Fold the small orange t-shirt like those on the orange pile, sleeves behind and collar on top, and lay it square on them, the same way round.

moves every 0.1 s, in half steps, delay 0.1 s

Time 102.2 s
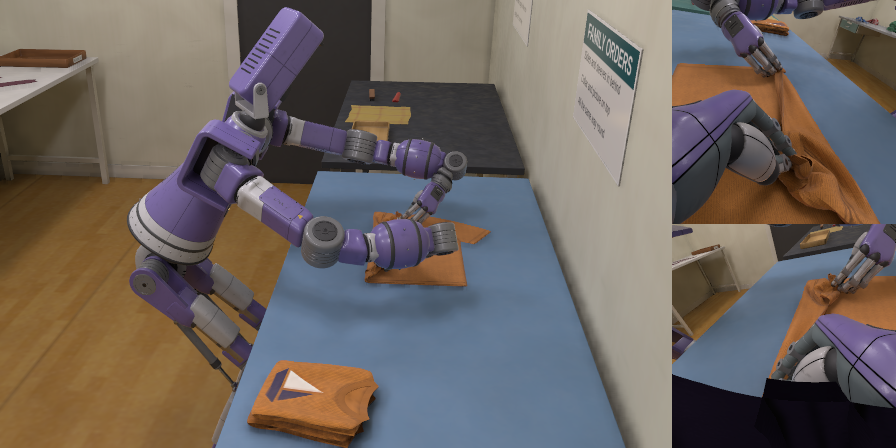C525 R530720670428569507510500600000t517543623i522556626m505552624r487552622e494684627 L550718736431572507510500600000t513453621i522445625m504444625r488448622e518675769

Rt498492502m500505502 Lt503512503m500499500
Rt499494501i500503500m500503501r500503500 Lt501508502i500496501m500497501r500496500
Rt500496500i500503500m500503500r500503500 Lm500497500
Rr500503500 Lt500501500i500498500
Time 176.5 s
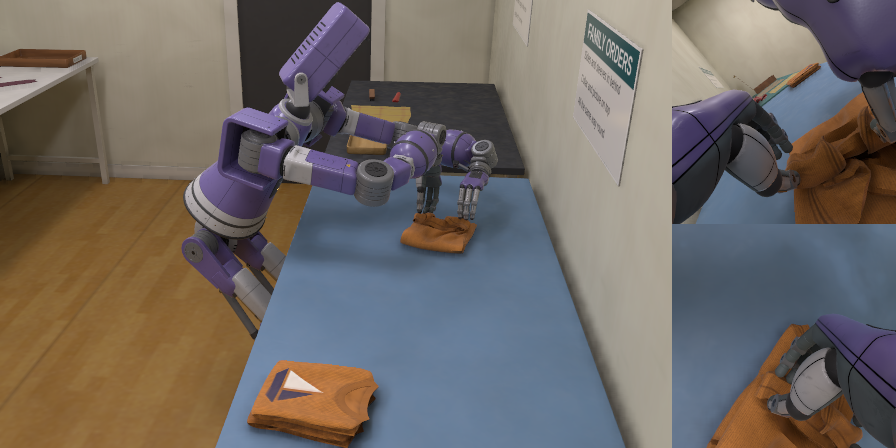C525 R562710736482586452530551581024t515528625i521566625m504566625r487566621e525669680 L592710725484589457531546583023t515472625i521434625m504434625r487433622e554681811

R499462497517500492500t500498500i500502500m500502500 L500464500513500495500r500498500
R496464494519500493500r500502500 L499464497513500495500t500502500i500498500m500498500r500498500
R494464489519500493500t500498500i500502500m500502500r500502500 L496462494516500494500t500502500m500498500r500498500e512462497
R491464482518500495500 L496464489516500494500i500498500m500498500r500498500e512460492
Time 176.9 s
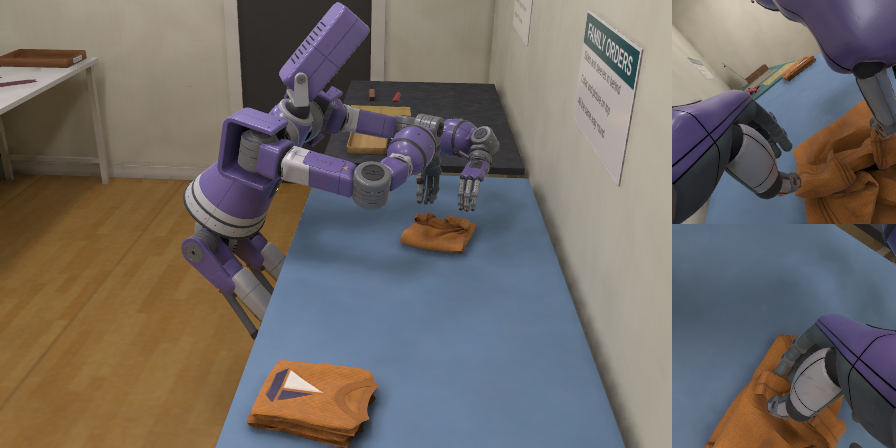C525 R562702736487592464532539586028t514526625i521568625m504568625r487569621e523668675 L592703725487593465533537587028t515475625i521432625m504432625r487431622e556676811

R486464478518500495500t501498500i500502500m500502500r500502500 L494464484516500494500t500502500i500498500m500498500
R484466473519500493500 L491466481516500494500t500502500i500498500m500498500r500498500
R483472470516500494500t500498500i500502500m500502500r500502500 L490468478516500494500
R482474467516500494500e474502452 L489470477516500494500t500502500i500498500m500498500r500498500
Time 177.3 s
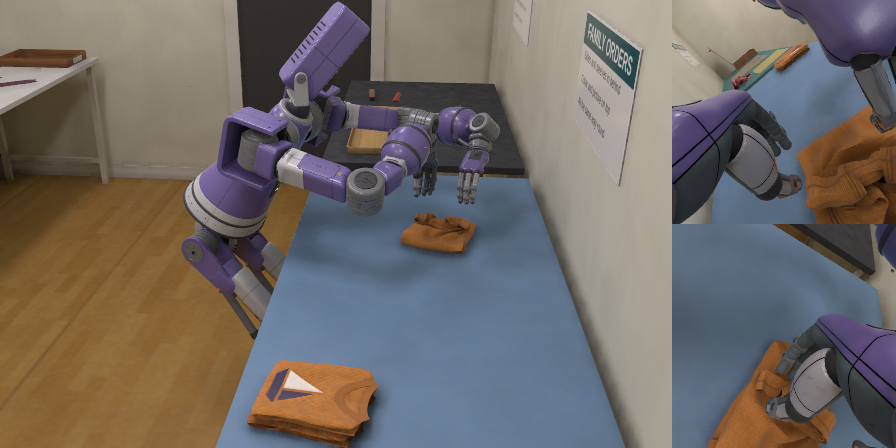C525 R559695731491597476534525591032t515524625i521570625m504570625r487571621e520669666 L591696723491597477534525591032t514477624i521429625m504429625r487429622e559668809

R483480470513500495500t500498500m500502500 L490476478513500495500
R486484474511500496500i500501500m500501500r500501500 L491482481509500495500
R489490482507500499500 L493488486505500498500
R492492488504500500500 L495492491504500500500
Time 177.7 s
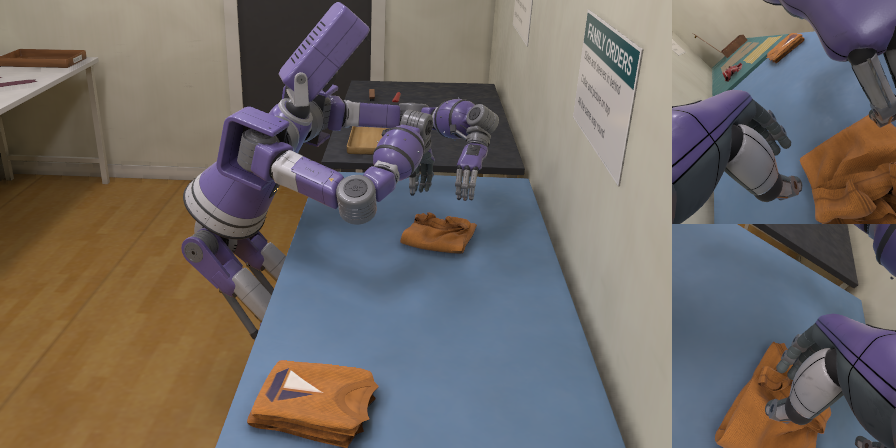C525 R556691726495599485535516592035t515522625i521572625m504572625r487572621e514670657 L589691719495599485535516592035t514478624i521428625m504428625r487427622e561663804

L498496495503500499500
hold
L500500500
hold
Ri500499500m500499500r500499500
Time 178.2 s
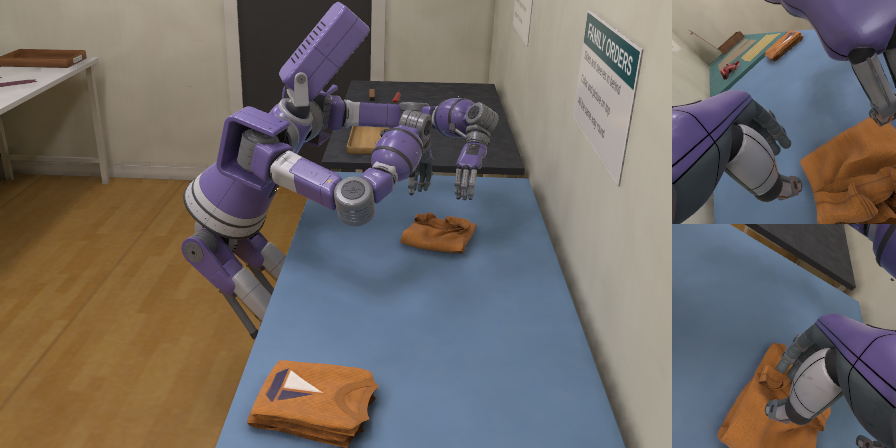C525 R556690725495599487535514593035t515522625i521572625m504572625r487573621e513671655 L589690718495599487535514593035t514478624i521428625m504428625r487427622e561662803

R500502500503500499500 L498502499502500501500
R502504501505500498500i500501500m500501500r500501500 L494504499504500500500t501501500i500499500m500499500r500499500
R504508500508500497500i500501500r500501500 L490508498508500497500
R506512501511500496500t500498500i500502500m500502500r500502500 L486512496511500494500t500503500i500498500m500498500r500498500
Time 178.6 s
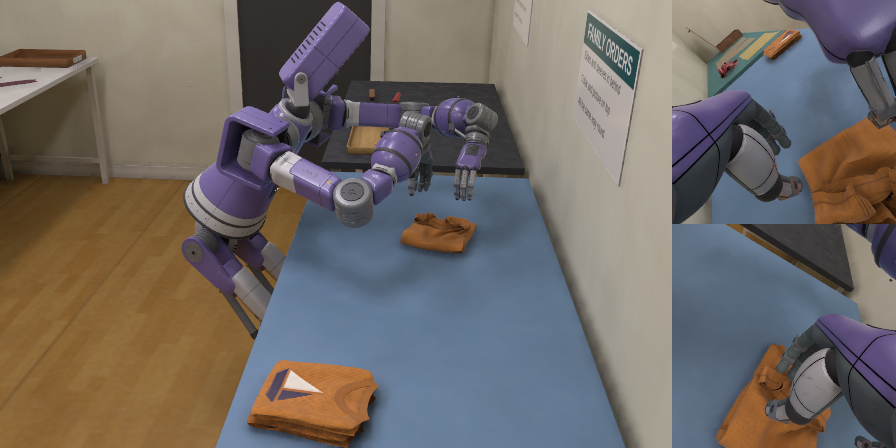C525 R556691725496599489535512593035t515522625i521572625m504572625r487573621e512671654 L588691718495599489535512593036t515479624i521427625m504427625r487427622e561662803

R509516500514500493500i500502500m500502500r500502500 L485514495513500495500
R509520500517500492500 L483516494516502494500i500498500m500498500r500498500
R509524500519500493500t500497500i500503500m500503500r500503500 L480522495519502493500t500502500i500498500m500498500r500498500
R510526502521502492500t500498500i500501500m500501500r500501500 L480524495521500492500t500502500i500498500m500498500r500498500
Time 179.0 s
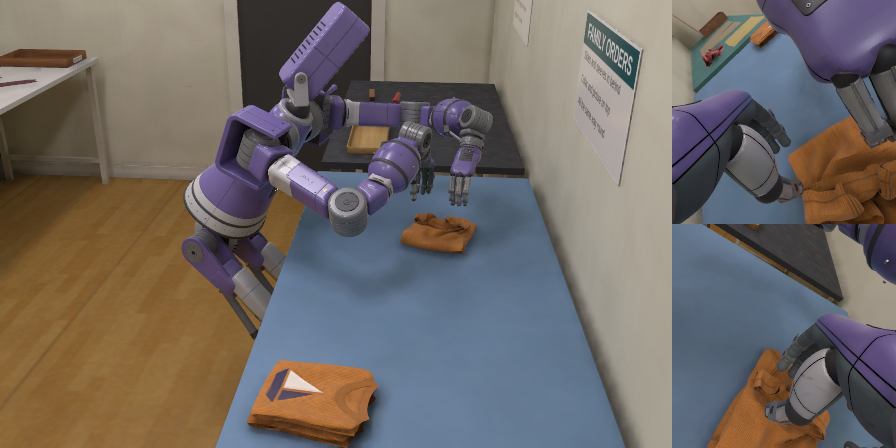C525 R558694726500600500535500594039t515520625i521574625m504574626r487575621e509677652 L585694717500600500536500593041t515481624i521425625m504425625r487425622e561661801

R508528502524502491500t500495500i500504500m500504500r500504500 L484526497522500490500t500504500i500497500m500497500r500497500
R505532503524500491500t500498500i500501500m500501500r500501500 L486528496522500490500t500502500i500498500e504488478
R504534502522500490500t500495500i500504500m500504500r500505500 L493530497521500492500t500504500i500496500m500496500r500496500e503486479
R503532504519500491500t500499500i500502500m500501500r500502500 L496532498521500492500t500502500i500498500m500498500r500498500
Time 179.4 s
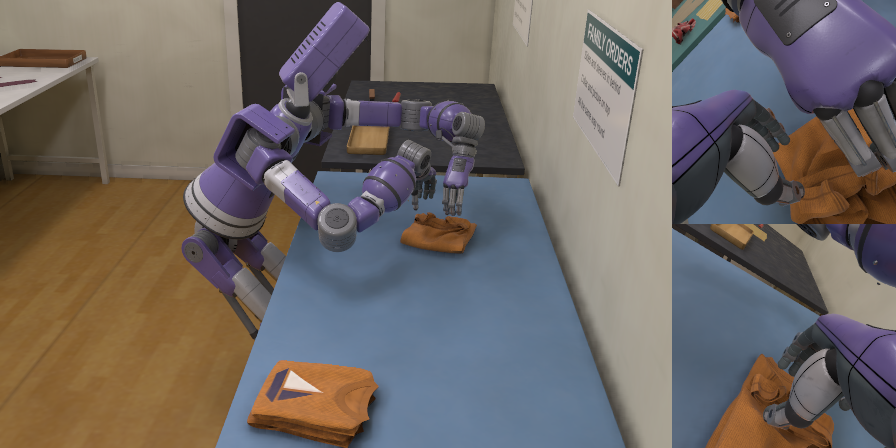C525 R560700727506598517535482592046t515516625i521577625m504577626r487578621e502686650 L582700717506599516535483592047t515484624i521422625m504422625r487422622e562659798

R503532504519500493500t500496500i500504500m500504500r500504500 L498532499519500493500t500504500i500496500m500497500r500497500
R503530504516500494500t500499500i500502500m500502500r500501500 L500530500516500494500t500502500i500498500
R501532503516500494500t500496500i500504500m500504500r500503500 L501532503516500494500t501503500i500497500m500497500r500497500
R502530501513500495500t500498500i500502500m500502500 L501530503513500495500
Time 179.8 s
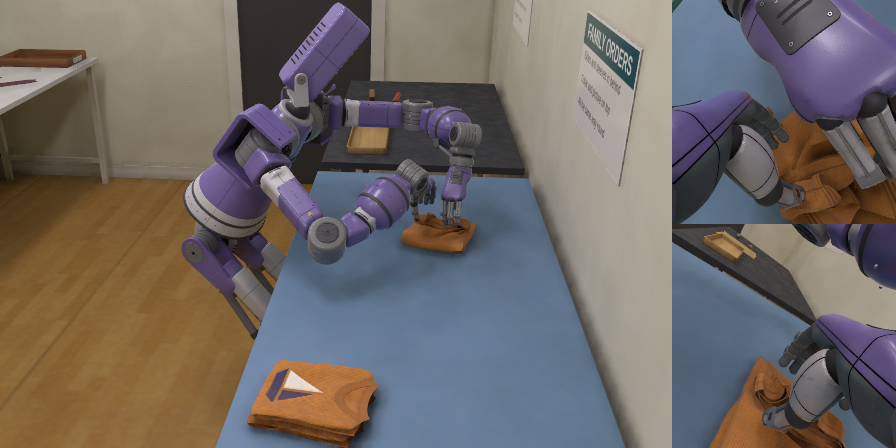C525 R560707728511595529534469589053t515513625i521581625m504581626r487581621e496695650 L582707717511595529534469589054t514488624i521419625m504419625r487418622e562658793

R500526500511500496500t500497500i500503500m500503500r500503500 L501526503511500496500t500503500i500498500m500498500r500497500
R499520502509500495500 L503520504509500495500t500502500i500498500m500498500
R499514502508500497500 L501514503508500497500
R499508502 L499508502
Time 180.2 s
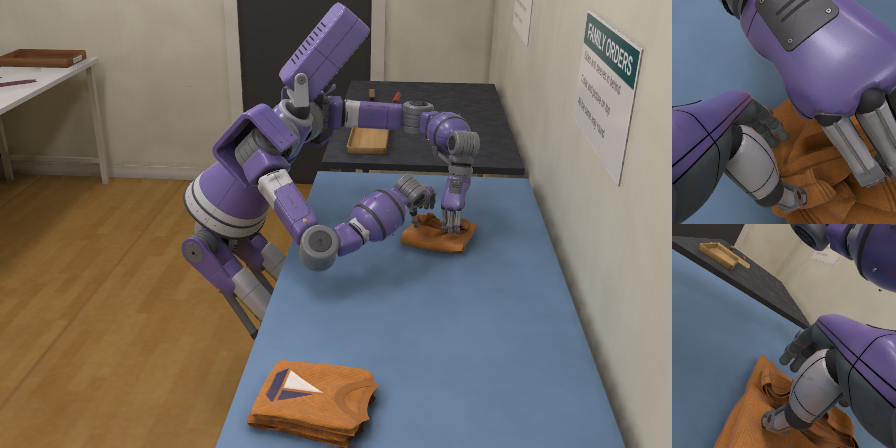C525 R560712728514592537532460586059t514510625i521584626m504584626r487584621e491700650 L582712718514592537533461586059t515490625i521416625m504416625r487415622e562659790

R501504503 L501504503
R502502505 L504502506
R504502511 L504502511
R507500514 L505502513
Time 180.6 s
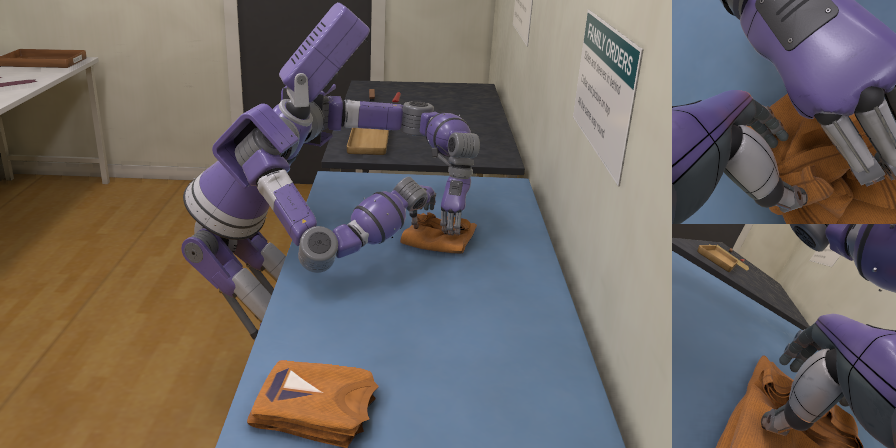C525 R561713729514591538532460585059t514510625i521584626m504584626r487584621e490701651 L582713719514592538533460586060t515490624i521416625m504416625r487415622e562659789

R507500519 L507500519
R508500521 L509500524
R510500527 L510500527
R512500530 L512498530
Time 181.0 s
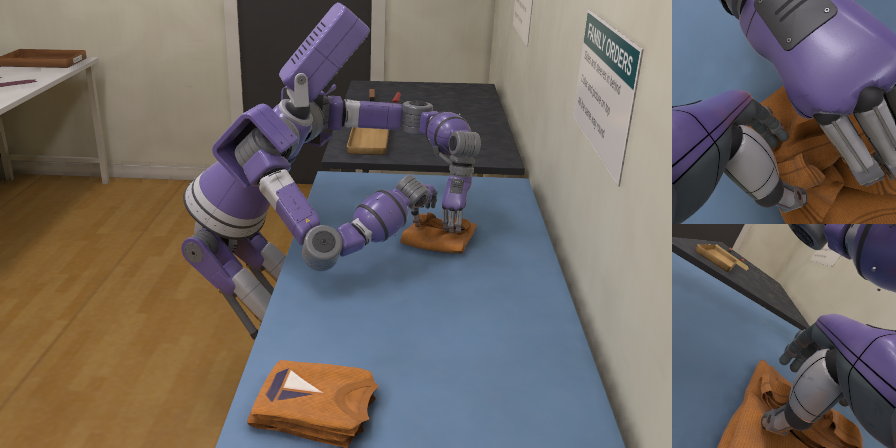C525 R562713733514591538533460585059t514510625i521584626m504584626r487584621e493701653 L584713723514592537533460586060t515490624i521416625m504416625r487415622e562659793

R513498535 L513498535
R514496537 L514496537e497492530
R515496540501500498500 L516496541
R516494543 L517494543
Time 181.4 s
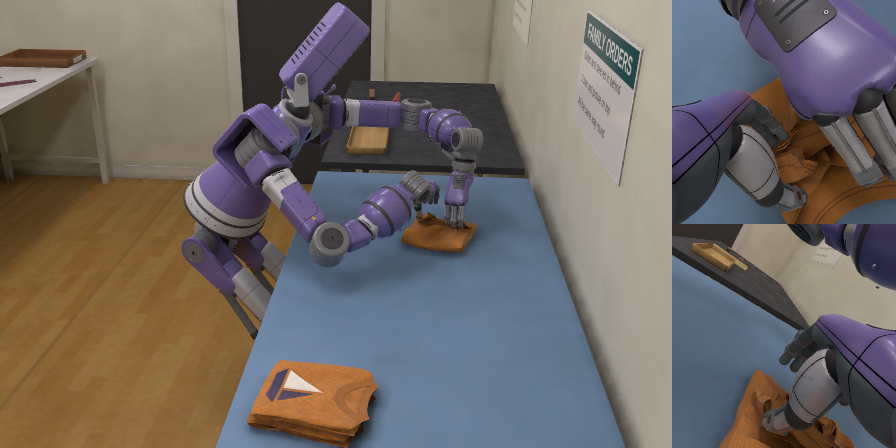C525 R565712741514591538532460586059t514510625i521584626m504584626r487584621e497701658 L587712731514592537533460586060t515490624i521415625m504416625r487415622e562659799

R516494543 L516494545
R516492545500500500500 L518492546
R518492546497500501500 L518492550
R517490548i500499500 L519492553497500501500
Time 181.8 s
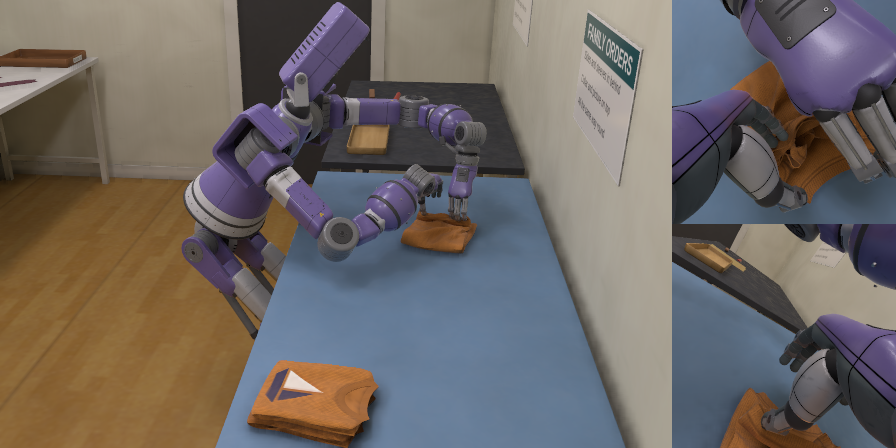C525 R569711750514591538532459586059t514510625i521584626m504584626r487584621e503701664 L590711741514592537533460586060t515490624i521415625m504416625r487415622e561658806

R516486543495500502500 L518490546495500502500
R513480533490500502500t501503500i500498500m500497500r500497500e536470523 L515486538495500502500t500497500i500503500m500503500r500503500
R507468519487500505500i500498500m500498500r500494500e536458512 L509474524489500504500t500495500i500502500m500501500r500506500
R503460508484500506500t501514498i500492499m500496499r500496500 L504460511484500506500t501486499i500507500m500504500r500505500
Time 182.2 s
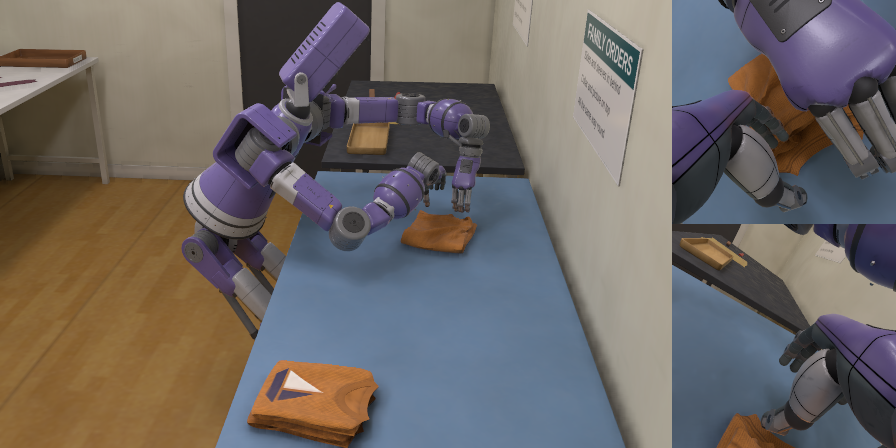C525 R572708758512594533533465588057t515511625i521583626m504583626r487583621e510697671 L594708750513593534533464587057t515489625i521417625m504417625r487417622e559658813

R502456505484500506500t500503500i500497500m500497500 L502454505483500508500t500497500i500504500m500504500e494484517
R499458502484500506500t500508499i500494500m500495500r500499500 L501456503483500508500t500491499i500507499m500505499r500501500
R495464496487500505500t500497500i500500501m500498500 L502462496487500505500t499503500i500501500m500503500
R493470490489500504500t500498500i500499500m500498500r500498500 L501468489489500504500i500501500m500502500r500502500
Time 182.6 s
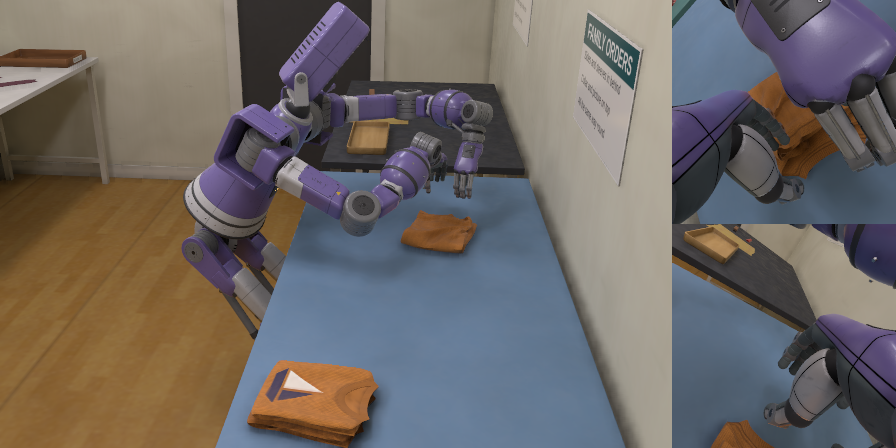C525 R571699758508597522534477591043t515520624i521577625m504578625r487579621e517687673 L594699750508597522535477591042t515480624i521424625m504422625r487421622e557656817

R488472483491500505500 L499472479489500504500
R483474479491500505500t500499500i500499500r500498500 L498476475491500505500t500501500i500501500m500502500r500502500
R482478476492500503500t500501500m500499500 L496478470492500503500t500496500i500502500m500501500
R481482474492500503500i500499500m500498500r500498500 L496480465492500503500t500498500m500501500r500502500
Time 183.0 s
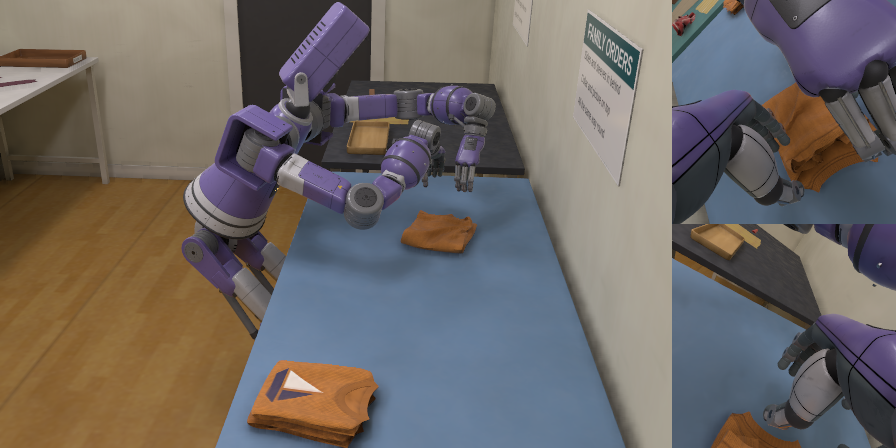C525 R569693755505599515535484592045t515517624i521576626m504577625r487577622e519681672 L594693746505599515535484592045t515483624i521424625m504424625r487423622e558655816

R479484470492500503500t500504500i500497500 L497484463492500503500t500495500i500503500m500501500
R479486470494500504500t500501500i500499500 L497486463493500501500t500500501i500501500
R481490474495500502500t500504500i500497500m500499500 L496490465495500502500t500501500
R482492476495500502500t500499500i500499500r500499500 L496492470495498502500t500501500m500501500
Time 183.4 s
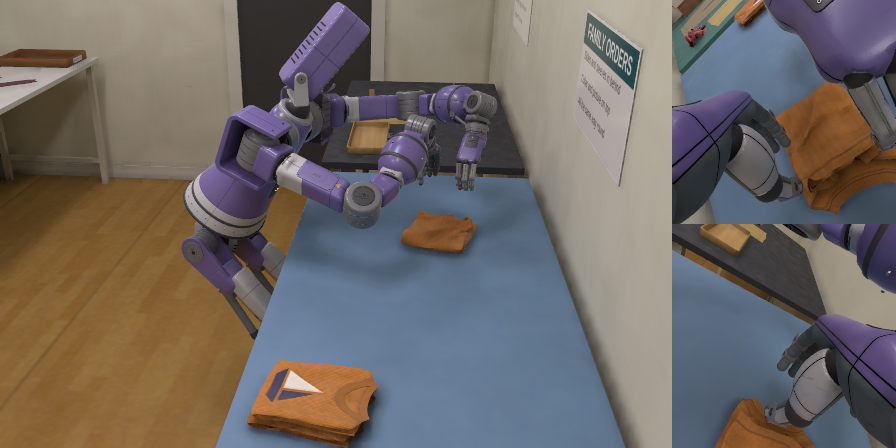C525 R564690748504599510535489593041t515519624i521574626m504575625r487576622e518679668 L593690738504599510536490593040t515480625i521426625m504425625r487424622e559655812

R483494479495500502500t499500500i500501500 L497494474
R488496483t500499500i500501500 L499496479497500501500
R492498488 L500498485e502494490
R495498491499500502500 L500500491497500501500
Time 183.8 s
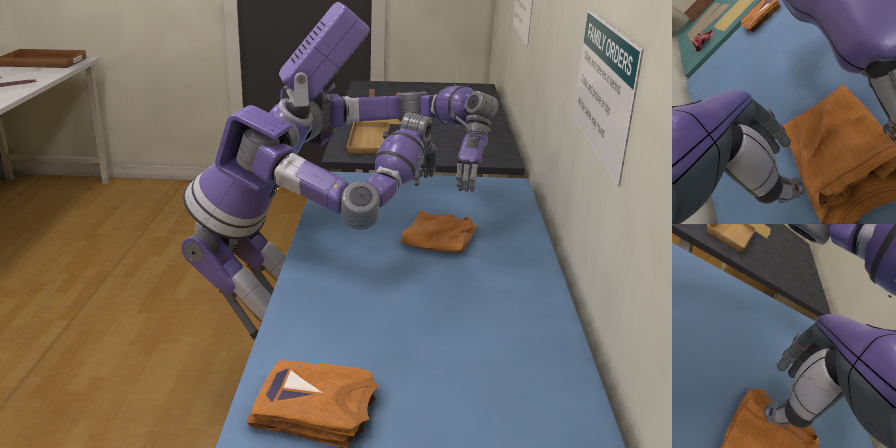C525 R561689744503600507535492593040t515519624i521574626m504575625r487575622e516678664 L592689733503600507535492593040t515481624i521426625m504425625r487424622e560655808

L500498496
hold
hold
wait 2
R498500499500502500500
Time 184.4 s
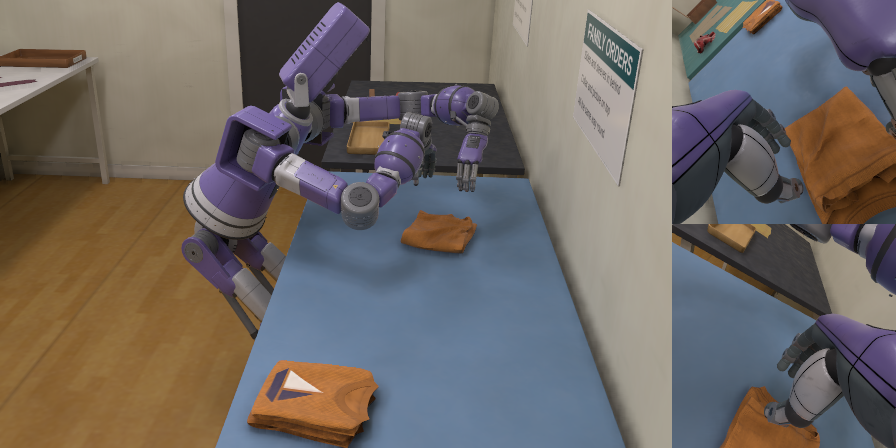C525 R561689743502600507535493593040t515519624i521574626m504575625r487575622e516678664 L592689731502600506535493593040t515481624i521426625m504425625r487424622e561654807

R499500497500504500500 L501502498500502500500
R497502496500506500500 L502502496
R498502495500510500500 L501502494500502500500
R496500494500512500500 L501500494500502500500
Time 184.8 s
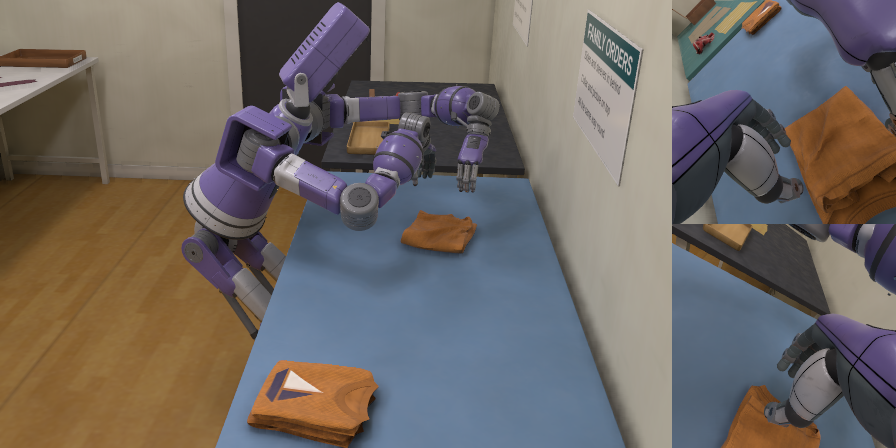C525 R560689743502600507539493592040t515519624i521574626m504575625r487575622e516678663 L593689731502600506536493593040t515481624i521426625m504425625r487424622e561654807

R496500494501512503500 L502502492500504500500
R497502492501514503500 L502502492500504500500
R495502491501516503500 L502502490500504500500
R493502490502518501500 L502502490500504500500
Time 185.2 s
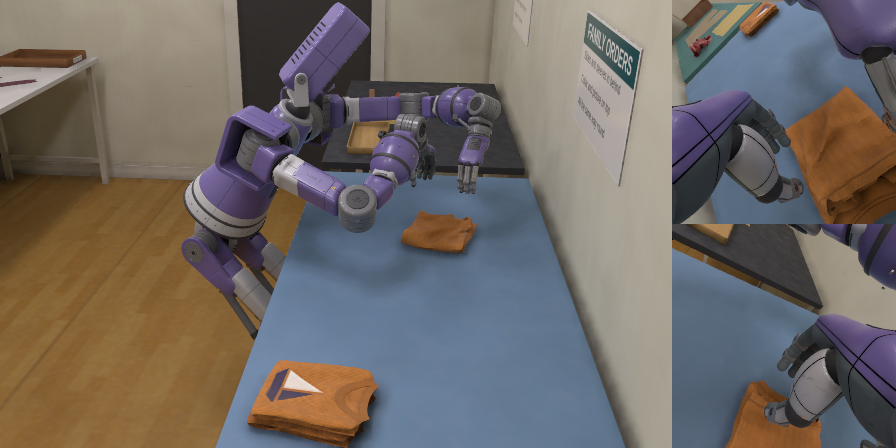C525 R559689741502600507548493588040t515519624i521574626m504575625r487575622e515678661 L593689729502600506538493592040t515481624i521426625m504425625r487424622e561654805

R493502490502518501500 L502504490501504498500
R494502489501522503500 L503504488501504498500r500501500
R492504488501524503500 L501504487500506500500
R492504488501524503500 L501504487500506500500
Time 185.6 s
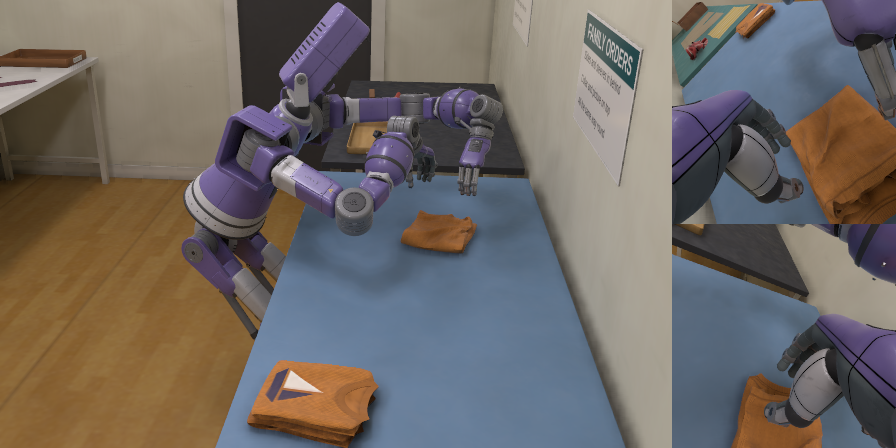C525 R558690739501600508560493579040t515519624i521574626m504575625r487575622e513679659 L593690727503600506541493591040t515481624i521426625m504425625r487425622e562654802

R493504486501524503500 L501504487502506501500
R493504486501526503500 L502506486500506500500
R493504486503528504500 L500506485500506500500
R493506486503530504500i500499500 L500506485501508498500t500499500
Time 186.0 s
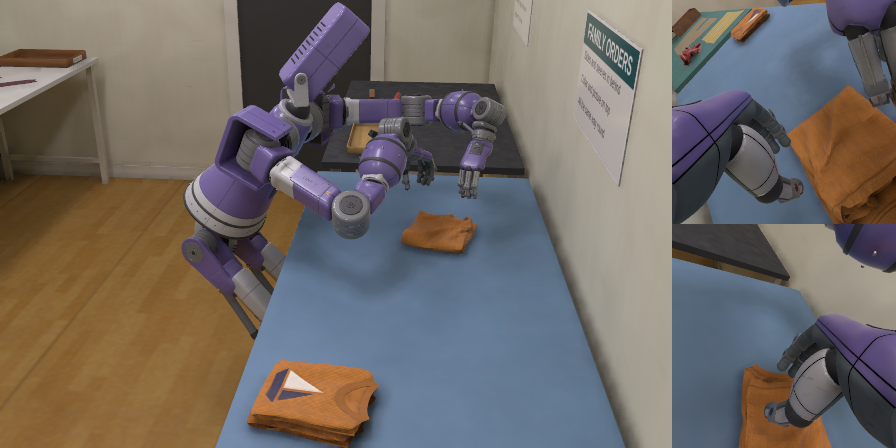C525 R557691736501600509574493567040t515519624i521574626m504575625r487575622e511680656 L594691724503600506545493589040t515481624i521426625m504425625r487425622e562655797

R493506486500530504500m500499500e493498490 L500506485501508498500m500501500
R492506485500530504500 L500508485500508500500
R493506486503532504500 L500508485500506500500
R494510484503532504500 L499508484501506498500r500501500
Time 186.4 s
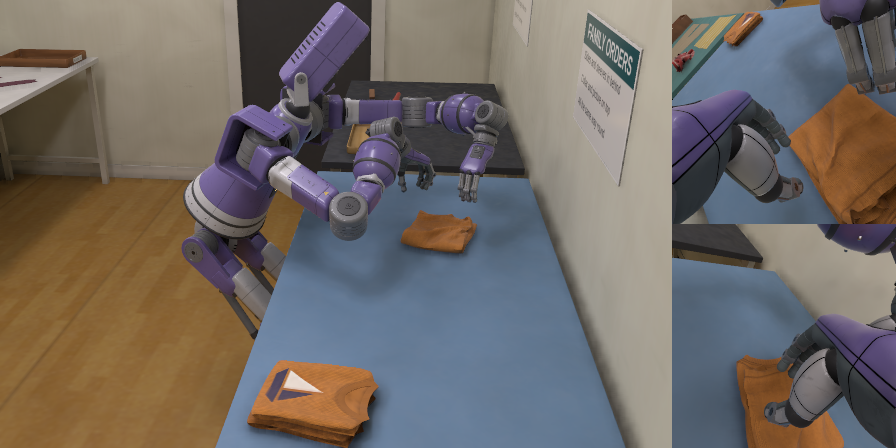C525 R555692733500599510588495548039t515519624i521573626m504574625r487575622e509680655 L594693721504600507551492586039t515480624i521426625m504426625r487425622e562655793

R494508484501532503500 L499508484501508498500i500501500
R494508484500534504500t500501500r500499500 L499508484500508500500
R494508484502534505500 L500508485502508501500
R494508484502536505500 L499508484502508501500
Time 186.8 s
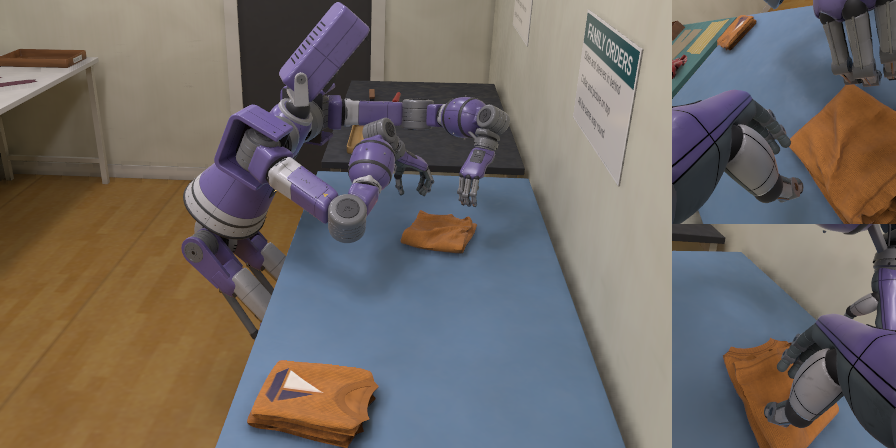C525 R554694730500599511597497525039t515520624i521573626m504574625r487575622e508682654 L594694717505600507555492583038t515480624i521427625m504426625r487426622e562655789

R494510484501536503500 L498510486501506498500
R496510485501534503500e505500504 L498510486501506498500
R496510485502534505500e504488500 L498510486502504501500
R497510483502536505500e508478497 L496510485504502502500
